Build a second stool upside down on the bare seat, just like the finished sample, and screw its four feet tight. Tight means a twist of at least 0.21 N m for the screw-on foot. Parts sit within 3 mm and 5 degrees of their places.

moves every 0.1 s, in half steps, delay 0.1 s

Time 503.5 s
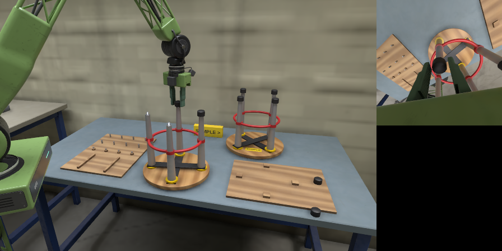C521 R490584514500600500589500454039e432429474

R500500500500420500500
R500500500500422500500
R500500500500422500500
R500500500500422500500
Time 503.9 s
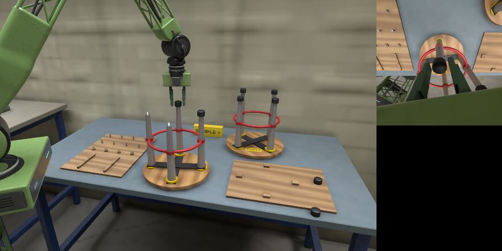C521 R490584514500600500600500505039e431429474

R500500500500422500500
R500500500501422502500
R500500500500422500500
R500500500500422500500
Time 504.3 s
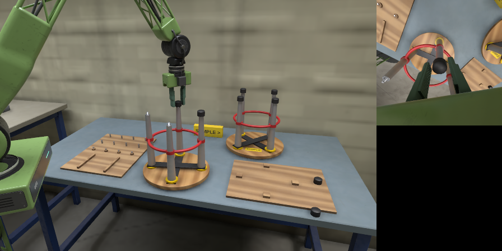C521 R490584514500600500579500562039e432429474

R500500500500420500500
R502500499500420500500
R500500500500422500500
R498500501500422500500
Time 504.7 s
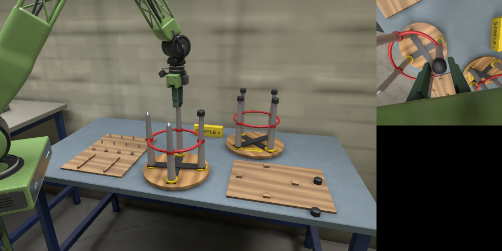C521 R490584514500600500529500596039e432429474

R500500500500422500500
R500500500500422500500
R500500500500422500500
R500500500500422500500
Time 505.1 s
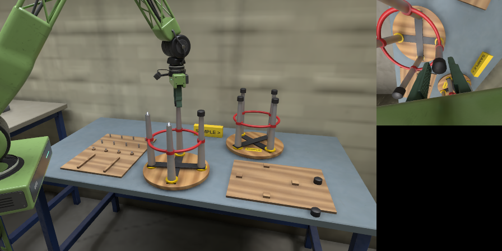C521 R490584514500600500462500592039e432429474

R500500500500422500500
R500500500500422500500
R500500500500422500500
R500500500500422500500
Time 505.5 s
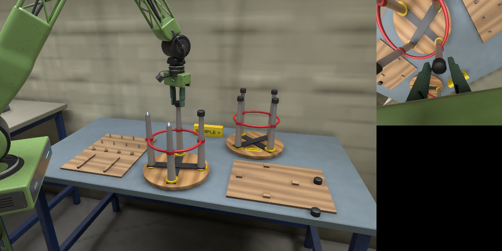C521 R490584514500600500420500560039e432429474

R500500500500422500500
R500500500500422500500
R500500500500422500500
R500500500500420500500
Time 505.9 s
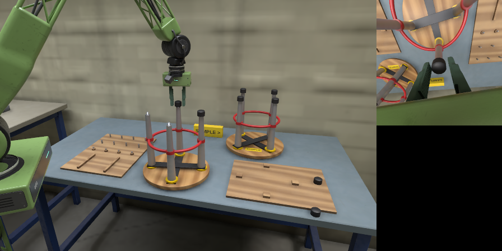C521 R490584514500600500400500504039e432429474

R500500500500420500500
R500500500500422500500
R500500500500422500500
R500500500500422500500
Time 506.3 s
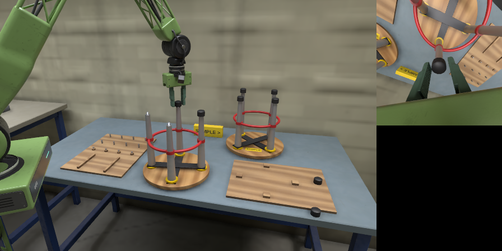C521 R490584514500600500416500446039e432429474

R500500500500422500500
R500500500500422500500
R500500500500422500500
R500500500500422500500
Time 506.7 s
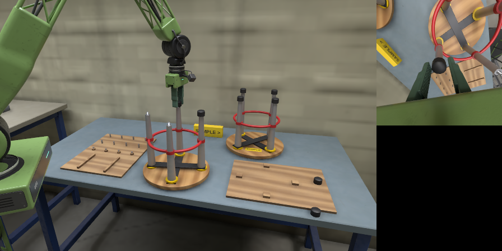C521 R490584514500600500469500405039e432429474

R500500500502422499500
R500500500502422499500
R500500500500442500500
hold
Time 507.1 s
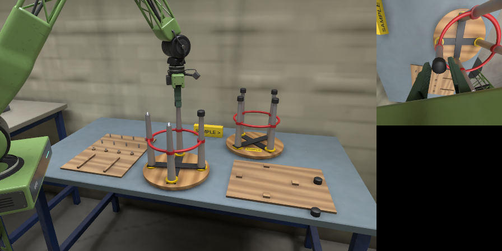C521 R490584514500600500527500404039e432429474

R500500500500496500500
hold
R500500500500500500485
hold
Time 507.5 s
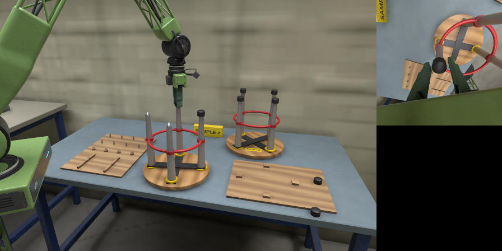C521 R490584514500600500532500405039e432429474

hold
hold
hold
hold
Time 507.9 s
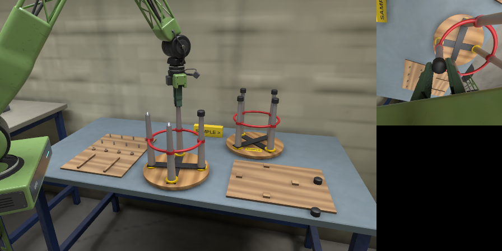C521 R490584514500600500532500405028e432429474

R500500500500500500492
R500500500500522500500
R500500500500554500500
R500500500500572500500
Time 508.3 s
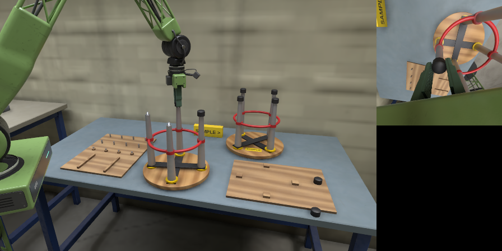C521 R490584514500600500513500401028e432429474

R500500500500578500500
R500500500500580500500
R500500500500578500500
R500500500500578500500
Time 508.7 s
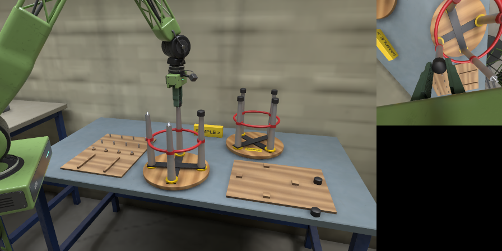C521 R490584514500600501461500408028e432429474

R500500500498578501500
R500500500498578501500
R500500500500580500500
R500500500500580500500
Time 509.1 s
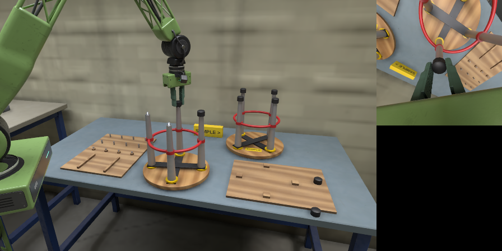C521 R490584514500600500415500447028e432429474

R499500498500578500500
R499500498500578500500
R500500500500578500500
R498500501500578500500
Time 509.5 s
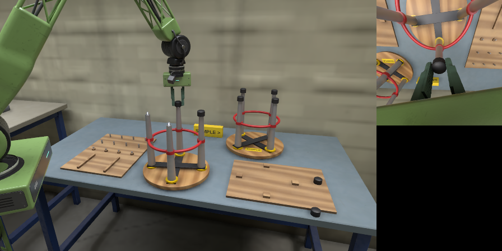C521 R490584514500600500400500505028e432429474

R498500499500578500500
R499500498500578500500
R499500498500580500500
R498500501500580500500
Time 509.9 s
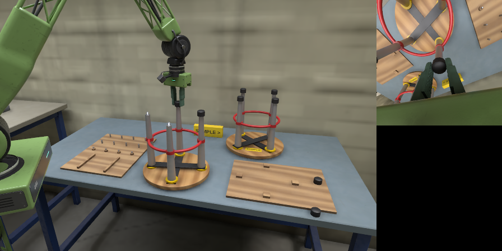C521 R490584514500600500426500567028e432429474

R498500501500578500500
R498500501500578500500
R498500499500578500500
R498500501500578500500
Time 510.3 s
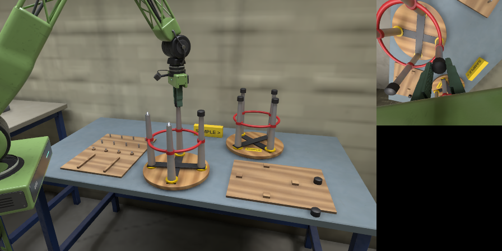C521 R490584514500600500477500597028e432429474

R498500501500578500500
R498500501500578500500
R498500501500580500500
R498500501500580500500
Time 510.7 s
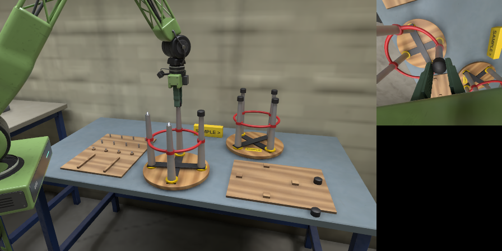C521 R490584514500600500538500593028e432429474

R498500501500578500500
R498500501500578500500
R498500501500578500500
R498500501500578500500
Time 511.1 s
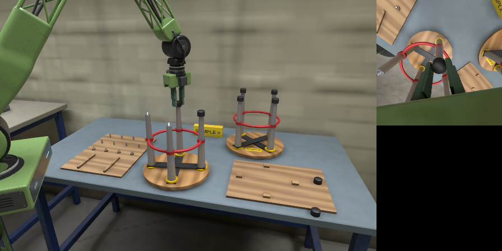C521 R490584514500600500584500555028e432429474

R498500501500580500500
R498500501500580500500
R498500501500578500500
R498500501500578500500
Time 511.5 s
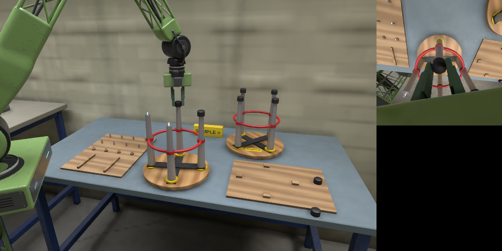C521 R490584514500600500600500504028e432429474

R500500500500578500500
R500500500500578500500
R501500502500576500514
R501500502500552500510
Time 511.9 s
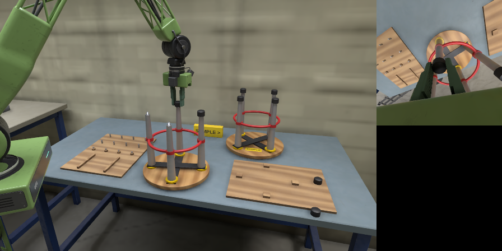C521 R490584514500600500581500441031e432429474

R500500500500520500500
hold
R500498500500496500500
R500500500500472500500
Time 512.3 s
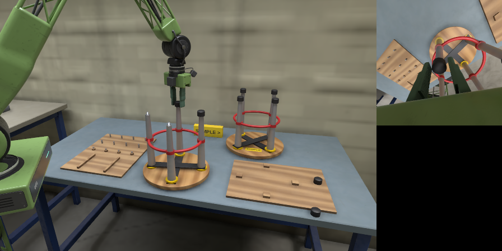C521 R490584514500600500575500434038e432429474

R500500500500440500500
R500500500500424500500
R500500500500422500500
R500500500500422500500
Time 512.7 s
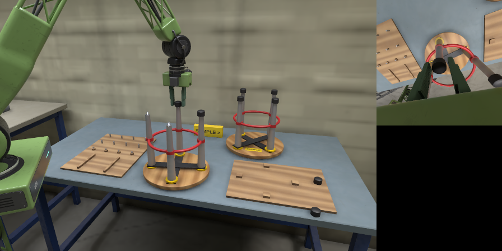C521 R490584514500600500598500481038e432429474

R500500500500422500500
R500500500500422500500
R500500500500422500500
R500500500500422500500
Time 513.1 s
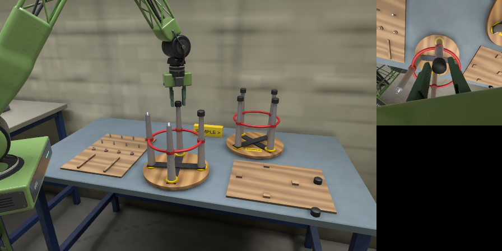C521 R490584514500600500591500541038e432429474

R500500500500422500500
R500500500500422500500
R500500500500422500500
R500500500500422500500
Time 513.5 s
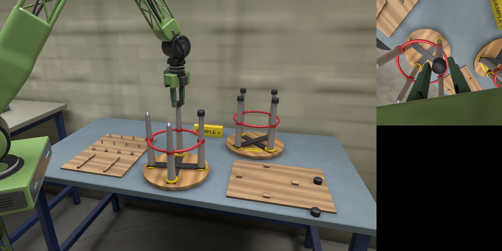C521 R490584514500600500558500581038e432429474

R500500500500422500500
R500500500500420500500
R500500500500420500500
R500500500500422500500
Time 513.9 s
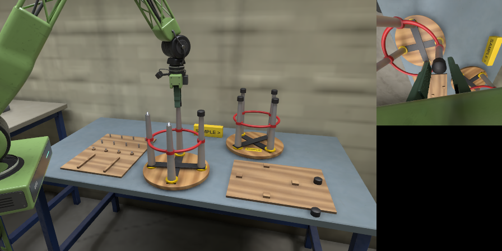C521 R490584514500600500493500600038e432429474

R500500500500422500500
R500500500500422500500
R500500500500422500500
R500500500500422500500
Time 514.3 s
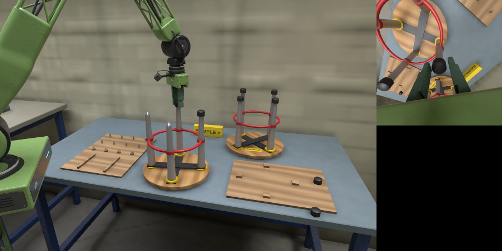C521 R490584514500600500443500582038e432429474

R500500500500422500500
R500500500500422500500
R500500500500422500500
R500500500500422500500
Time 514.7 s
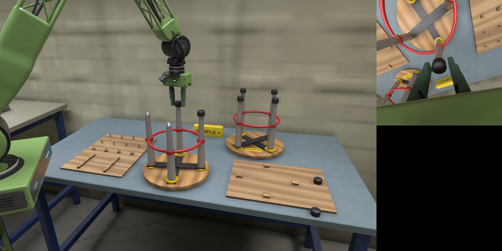C521 R490584514500600500406500535038e432429474

R500500500500422500500
R500500500500422500500
R500500500500422500500
R500500500500422500500
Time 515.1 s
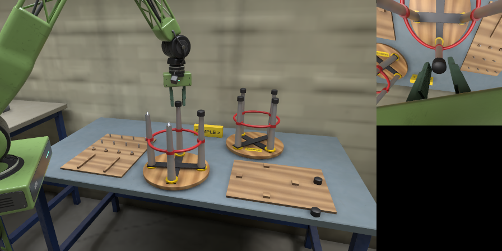C521 R490584514500600500405500468038e432429474

R500500500500420500500
R500500500500420500500
R500500500500422500500
R500500500500422500500
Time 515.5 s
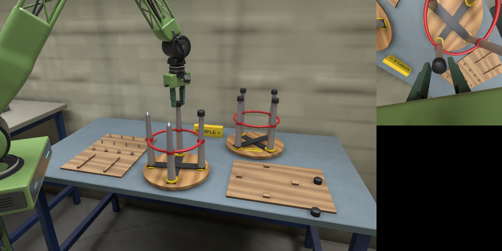C521 R490584514500600500441500419038e432429474

R500500500500422500500
R500500500500422500500
R500500500500422500500
R500500500500422500500
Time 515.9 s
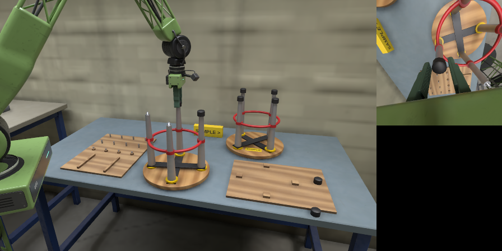C521 R490584514500600500490500401038e432429474

R500500500500428500500
R500500500500456500500
hold
R500500500502498499500
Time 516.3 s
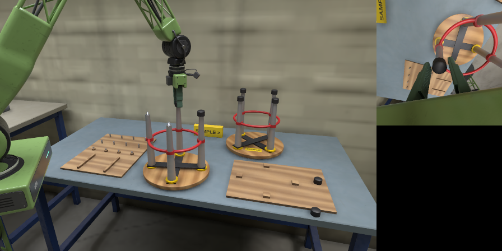C521 R490584514500600500532500405038e432429474

hold
hold
R500500500
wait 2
R502500499
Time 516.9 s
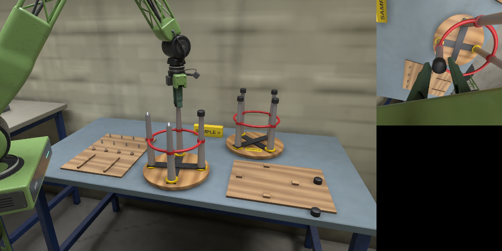C521 R490584514500600501532501405038e432429474

hold
hold
hold
R500500500500500500485
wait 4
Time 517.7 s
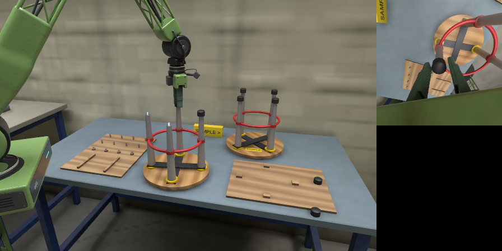C521 R490584514500600501532501405038e432429474

hold
hold
hold
R500500500498518501492
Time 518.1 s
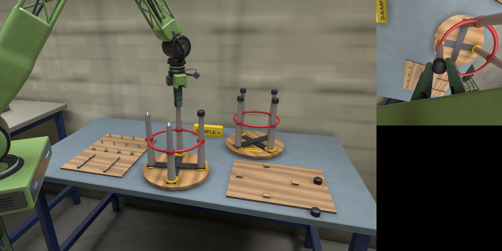C521 R490584514500600501532501405028e432429474

R500500500498550501500
R502500499500572500500
R502500499500578500500
R500500500500578500500
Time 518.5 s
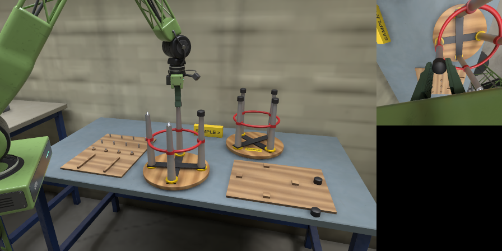C521 R490584514500600501492500400028e432429474

R500500500500578500500
R500500500498578501500
R500500500498580501500
R500500500500580500500
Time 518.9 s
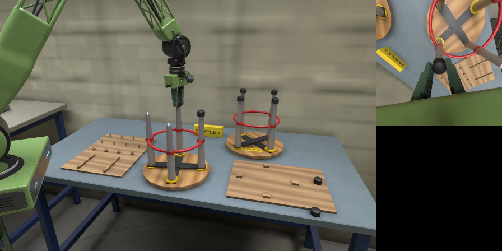C521 R490584514500600500436500423028e432429474

R500500500500578500500
R500500500498578501500
R500500500500578500500
R501500502500578500500
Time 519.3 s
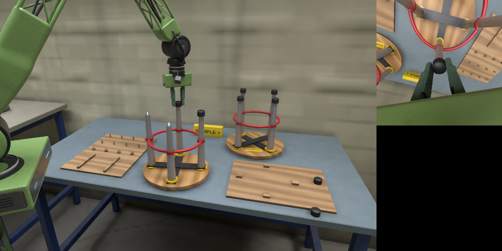C521 R490584514500600500402500480028e432429474

R502500501500580500500
R502500501500580500500
R502500501500578500500
R502500501500578500500
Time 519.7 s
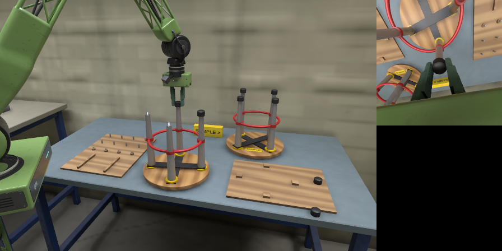C521 R490584514500600500406500533028e432429474

R502500501500578500500
R502500501500578500500
R502500501500578500500
R502500501500580500500
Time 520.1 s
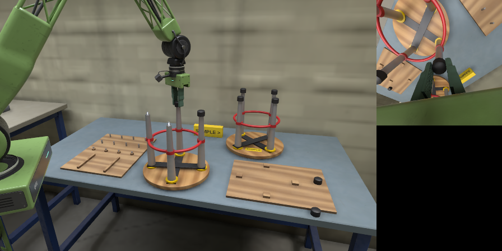C521 R490584514500600500448500585028e432430474

R502500501500580500500
R502500501500578500500
R502500501500578500500
R502500501499578498500
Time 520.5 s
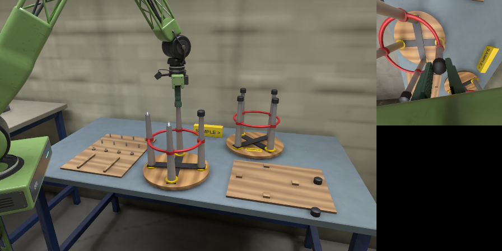C521 R490584514500600500499500600028e432430474

R504500499499578498500
R502500499500580500500
R502500499500580500500
R502500499500578500500
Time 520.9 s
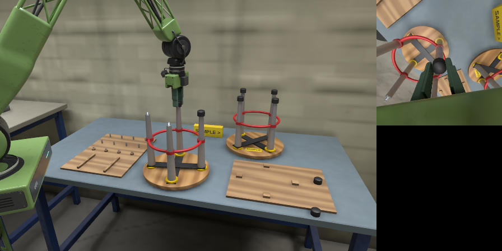C521 R490584514500600500562500578028e432430474

R502500499500578500500
R502500499500578500500
R502500499500578500500
R502500499500580500500
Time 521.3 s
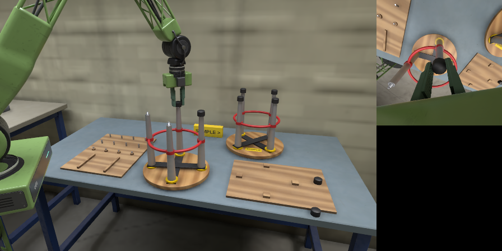C521 R490584514500600500593500536028e432430474

R502500499500580500500
R502500499500578500500
R502500499500578500500
R502500499500578500500
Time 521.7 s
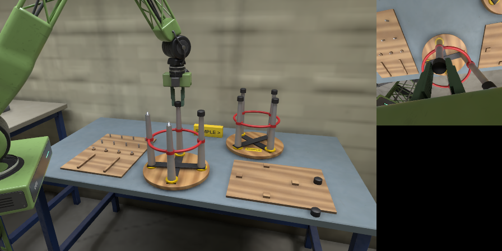C521 R490584514500600500597500476028e432430474

R502500499500578500515
R502500499500554500510
R502500499500522500500
hold
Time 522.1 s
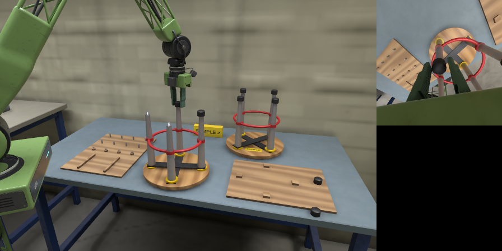C521 R490584514500600501575500434038e432430474

hold
R499500498500474500500
R499500498500442500500
R500500500500426500500
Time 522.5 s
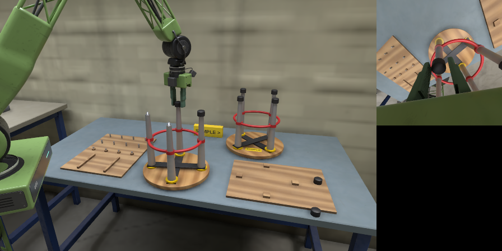C521 R490584514500600500584500445038e432430474

R501500502500422500500
R500500500500422500500
R500500500500422500500
R500500500500422500500
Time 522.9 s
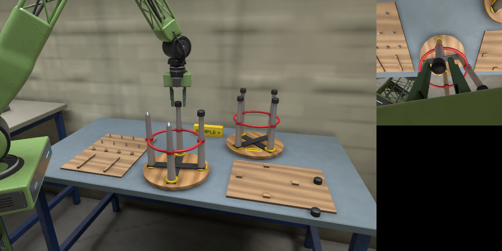C521 R490584514500600500600500502038e432430474

R498500501500422500500
R498500501500422500500
R500500500500420500500
R502500499500420500500
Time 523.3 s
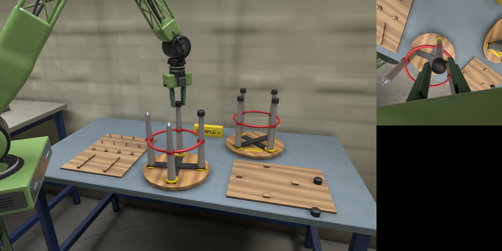C521 R490584514500600500576500565038e432430474

R500500500500422500500
R500500500500422500500
R500500500500422500500
R500500500500422500500
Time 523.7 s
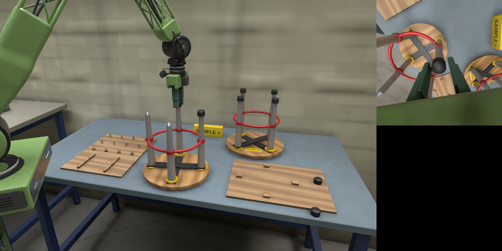C521 R490584514500600500532500595038e432430474

R500500500500422500500
R500500500500422500500
R500500500500422500500
R500500500500422500500
